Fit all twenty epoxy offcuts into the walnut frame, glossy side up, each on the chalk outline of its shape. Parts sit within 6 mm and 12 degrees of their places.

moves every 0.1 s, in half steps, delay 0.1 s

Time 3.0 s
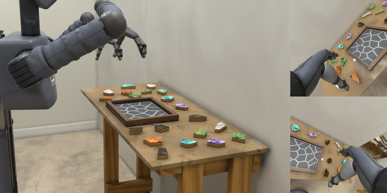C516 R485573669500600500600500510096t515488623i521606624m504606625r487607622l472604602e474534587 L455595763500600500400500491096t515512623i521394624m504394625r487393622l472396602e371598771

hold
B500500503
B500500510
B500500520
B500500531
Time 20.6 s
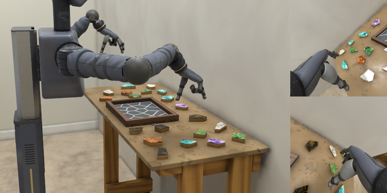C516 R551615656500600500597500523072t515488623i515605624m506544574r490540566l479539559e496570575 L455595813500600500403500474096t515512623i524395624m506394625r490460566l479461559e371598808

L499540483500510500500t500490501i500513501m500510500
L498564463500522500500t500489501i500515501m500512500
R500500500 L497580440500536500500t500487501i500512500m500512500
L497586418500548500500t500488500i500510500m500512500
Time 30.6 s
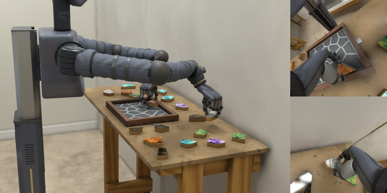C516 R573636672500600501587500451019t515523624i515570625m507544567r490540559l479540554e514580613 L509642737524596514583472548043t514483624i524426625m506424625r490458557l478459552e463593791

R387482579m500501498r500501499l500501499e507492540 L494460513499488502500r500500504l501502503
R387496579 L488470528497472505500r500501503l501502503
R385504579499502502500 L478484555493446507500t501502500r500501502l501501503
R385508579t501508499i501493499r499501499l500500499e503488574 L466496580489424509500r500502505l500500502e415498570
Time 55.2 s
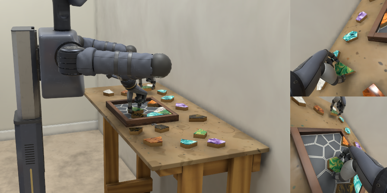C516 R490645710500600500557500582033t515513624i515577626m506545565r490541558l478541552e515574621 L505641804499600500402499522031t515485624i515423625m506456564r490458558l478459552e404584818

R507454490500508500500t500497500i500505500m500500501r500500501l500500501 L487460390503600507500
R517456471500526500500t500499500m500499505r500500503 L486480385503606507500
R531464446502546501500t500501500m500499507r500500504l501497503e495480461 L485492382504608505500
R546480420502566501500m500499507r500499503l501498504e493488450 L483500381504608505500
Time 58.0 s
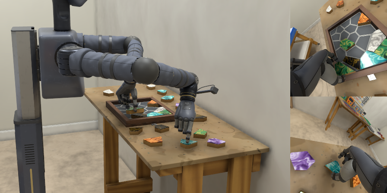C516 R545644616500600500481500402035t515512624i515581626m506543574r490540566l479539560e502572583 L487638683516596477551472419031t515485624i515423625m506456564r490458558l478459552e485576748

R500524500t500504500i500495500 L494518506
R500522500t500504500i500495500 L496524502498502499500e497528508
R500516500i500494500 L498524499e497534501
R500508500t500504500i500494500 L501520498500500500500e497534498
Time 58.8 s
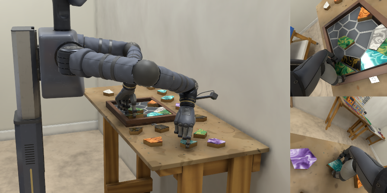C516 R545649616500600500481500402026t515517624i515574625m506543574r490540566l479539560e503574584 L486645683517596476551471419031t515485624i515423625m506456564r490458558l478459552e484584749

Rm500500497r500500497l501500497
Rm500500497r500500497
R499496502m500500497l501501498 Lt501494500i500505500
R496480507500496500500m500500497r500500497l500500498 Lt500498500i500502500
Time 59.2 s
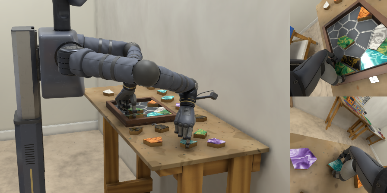C516 R545649616500600500481500402026t515518624i515574625m506544569r490540561l479539556e503574584 L487645683517596476551471419031t515485624i515423625m506456564r490458558l478459552e484584749

R487460516503490499500 L499498502t500501500i500499500
R473438537504474501500m500500497r500501498l500501498 L499490504500496500500t500502500i500498500
R457426560506458502500e495452497 L502480511500490500500t500503500i500497500
R444438580507446500500e500448507 L508462532502472501500t500504500i500497500e498456528
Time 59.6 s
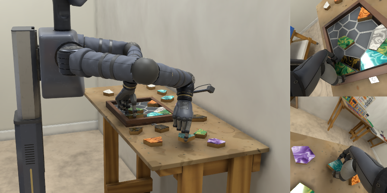C516 R541640622500600502495502400026t515518624i514573625m506544566r491541559l479540553e501568582 L487643684517596477552471420033t515487624i515422625m506456564r490458558l478459552e484583750

R433460593508438503500m500501499r499501499l500501499e506464516 L516448556503448502500t500503500i500496500m500501504r500500502l500501503e493444550
R433480597508434506500e513484523 L525450582504424505500t500501500m500501507r500500504l500501504e484462578
R435494598508434506500e518492531 L532462600503408507500m500501507r500501503l500501503e466488598
R435500598508434506500e521492540 L536480608502400508500m500500506r500500502e458496606
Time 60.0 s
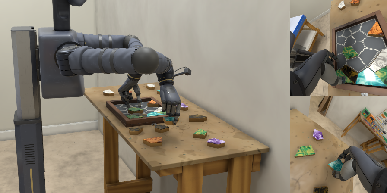C516 R527632642496600507540508409026t515518624i514573625m506544564r490542558l479541552e504563587 L491634697523597488582474449038t515490624i515418625m506457569r490458561l478460555e481575765

R432502599507434507500e524492550 L535494610502396508500r500500502l500500502e452504605
R432500599506434509500e526494555 L537500611502396508500r500500502e442508598
R433498597506434509500e524494564 L537500611499398509500r500500502e435506594
R435500598506434509500e523496573 L537500611497398508500r500500502l501500502e430506590
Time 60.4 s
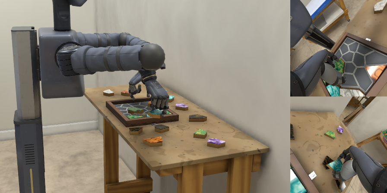C516 R512632663487599507578515439026t515518624i514573625m506545564r490542558l479541552e509561600 L499632722519598505596480521038t515490624i515417625m506457574r490459563l478460557e469576787

R433500600503434509500e523496578 L538500612497396505500e425516580
R433500600502434511500e519498583 L537500614495396504500e422516573
R432500599501434510500e516500585 L537500614495398504500r500501501e422508563
R433504600501434510500 L537500614493398503500l500501501e422504556
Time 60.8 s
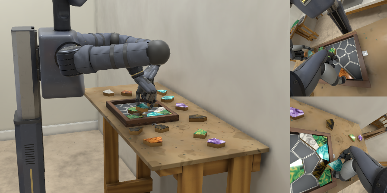C516 R500632681478598501595521477026t515518624i514573625m506545564r490542558l479541552e513561613 L506632743509599512562485577038t515490624i515417625m506457574r490459565l479460559e457578799

R433508600501434510500e507522591 L535500613492398502500r500501501e422502549
R436512597499436509500 L536500615493396500500e423500543
R438518589497440508500 L536500615494396498500e428496536
R448518574498452506500 L536506615493398496500e432498529
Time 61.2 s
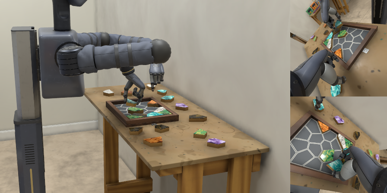C516 R484634704474596487591529529026t515518624i514573625m506545564r490542558l479541552e514564638 L514632771497600508481492598038t515490624i515417625m506457574r490460566l478461560e437578812

R461518555499464504500 L535514613494398494500e441498523
R479514532499478504500 L534524607496400495500
R491510513499490502500 L530532599499408494500
R498506503 L525538582499424494500
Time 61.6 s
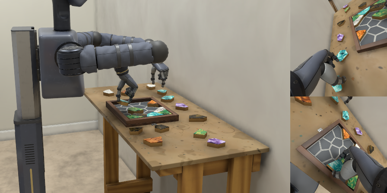C516 R476638715475594479581532549026t515518624i514573625m506545564r490542558l479541552e513567646 L521636795497600501419497559038t515490624i515417625m506457574r490460566l478461560e426579816

L521536559499442494500
R500500500502500501500 L513530535501466496500
L507520514501484498500
L502510504503494499500
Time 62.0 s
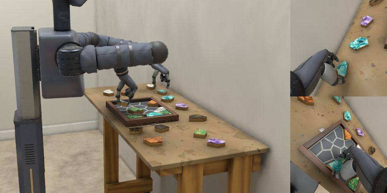C516 R476638715475595479580532550026t515518624i514573625m506545564r490542558l479541552e513567646 L525643806500600499403500526038t515490624i515417625m506457574r490460566l478461560e425580816

hold
hold
hold
R502504501 L499506497t500501500i500499500
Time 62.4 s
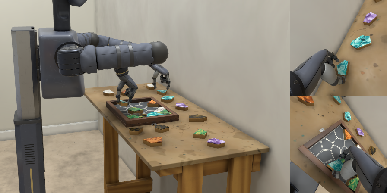C516 R476638715475595479580532550026t515518624i514573625m506545564r490542558l479541552e513567646 L525644807500600500403500524038t515490624i515417625m506457574r490460566l478461560e425580816

R503510502501500498500 L502514497
R503518502 L502520497
R500522500 L501520498i500499500
R498522499 L498518499
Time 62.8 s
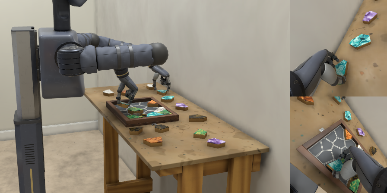C516 R477641715475595480581532550026t515518624i514573625m506545564r490542558l479541552e513569647 L526647806500600500403500524039t515490624i515417625m506457574r490460566l478461560e426581816

R495518497 L500514500
R497512498501500498500 L500508500
R498508496 L500504500
hold
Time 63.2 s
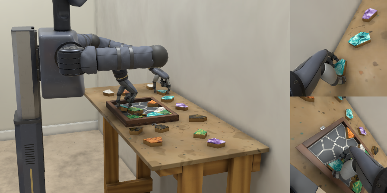C516 R476644715476595480581531550026t515518624i514573625m506545564r490542558l479541552e513571647 L526649806500600500403500524039t515490624i515416625m506457574r490460566l478461560e426582816

R498502499
hold
R500500500
Rt500506499i501495499 Lt500496500i500505500
Rt500502500i500498500 Lt500495500
Rt500499500i500501500 Li500505500
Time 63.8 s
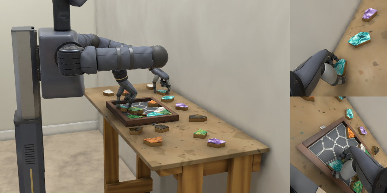C516 R476645715476595480581531550026t515518624i515574625m506545564r490542558l479541552e513571647 L526649806500600500403500524037t515489624i515418625m506457574r490460566l478461560e426582816

Rt500498500i500502500 Lt500496500i500505500
Rt500497500i500503500 Lt500497500i500505500
Rt500496500i500504500 Lt500501500i500501500
Ri500505500m500499504r500500502l500498502 Lt501496500i501504500m500500499r500500499l501499499
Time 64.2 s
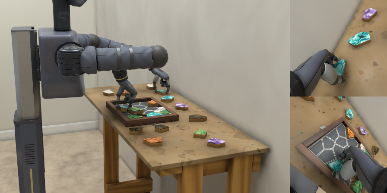C516 R476645715476595480581531550029t515516624i514576625m506545564r490542558l479541552e513571647 L526649806500600500403500524032t515486624i515422625m506457574r490460566l478461560e426582816

Rt500499500m500500506l501498503 Lt501493499i501506499m500500497r500500497l501500497
Rm500500506r500499506l501498503
Rm500500506l500499505 Lt500492499i500507499m500500497r500500497l501500497
Rr500499505l500500504 Lm500500497r500500497l501499497
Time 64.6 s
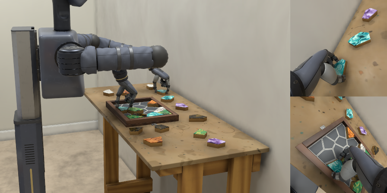C516 R476645715476595480581531550034t515513624i514580625m506544569r490541560l479539555e513571647 L526649806500600500403500524031t515485624i515423625m506457571r490460564l479461558e426582816

R500492500m500500503r500500502 Lm500500497
R500480500r500500502 Lm500500497r500500497l500500498
R504462498500498500500m500500501l500500501 Lm500500497l500500498
R512448496500494500500
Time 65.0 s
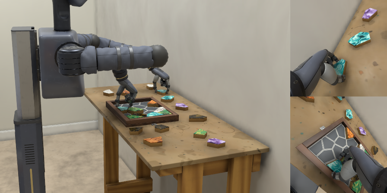C516 R476642715476595480581531550034t515514624i514581625m506544574r490540565l478539559e513569646 L526649806500600500403500524030t515485624i515423625m506456567r490460560l479460554e426582816

R536450490502484497500 L499496497m500499498r500499498l500499499
R563460484506474494500 L498490496500504500500
R594478478509462494500l501500500e509484407 L493466486500516500500e495484504
R617492472509452494500e506498391 L483444472500534500500
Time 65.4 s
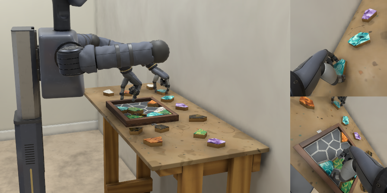C516 R486633713482596480573527562034t515514624i514581625m506544574r490540566l478539560e515564633 L525648806500600500404500527031t515485624i515423625m506456565r490459558l478460553e425581816

R626498469512446493500e498506391 L469432453500560500500m500500499r500498499l500499499
R626500466512446493500 L456436432500584500500
R625500468513446494500 L450458423499598502500
R625500471513448494500 L448480420499604502500
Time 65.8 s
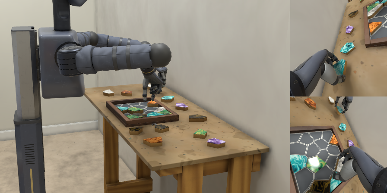C516 R513632706493598483545519587034t515514624i514581625m506544574r490540566l479539559e514566612 L518635795500600501427500569031t515485624i515423625m506455564r490457557l478459552e425579816

R623506471515450496500 L450494421499602502500e537506488
R617512472514450497500 L450498423497598501500e540506486
R613518472513450499500 L450500423499598502500e547502483
R613526472510450499500 L447502421499602502500e555502479
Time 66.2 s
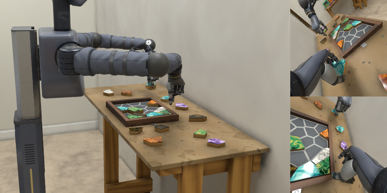C516 R539634700499600492511508599034t515514624i514581625m506544574r490540566l479539559e513575607 L507633778501600500492500600031t515485624i515423625m506456564r490457557l478459552e433580814

R603534475510456499500 L446500418499606502500
R584534482510464499500 L446500416499608502500
R558532486507474500500 L444504415501608503500
R530522491503486499500 L442506413501608503500e568504459
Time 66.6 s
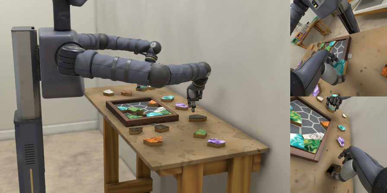C516 R559641696500600499482501598034t515514624i514581625m506544574r490540566l479539559e514585617 L496633761501600500564500577031t515485624i515423625m506456564r490457557l478459552e445582808

R513514494501494498500 L443510416500608500500e569498455
L446514418500604500500e568478452
L453518430499590502500e564464451
L465518445499570502500e555460453
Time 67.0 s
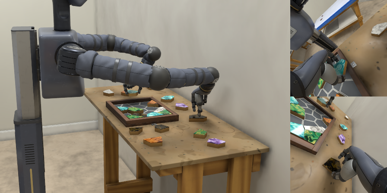C516 R562643695500600501477499597034t515514624i514581625m506544574r490540566l479539559e514586619 L485636746501600500598499518031t515485624i515423625m506456564r490457557l478459552e456580800

L476516464500546500500e539472463
L486512481500526500500e523488477
L494508491499512502500
L497504498
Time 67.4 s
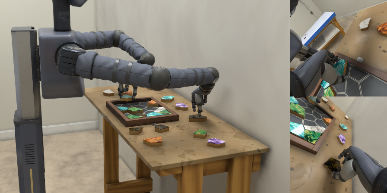C516 R562643695500600500477500597034t515514624i514581625m506544574r490540566l479539559e514587619 L479639737500600500598500478031t515485624i515423625m506456564r490457557l478459552e465574792

hold
hold
hold
R500508500t500496500i500504500 L500504500
R500514500 L500510500
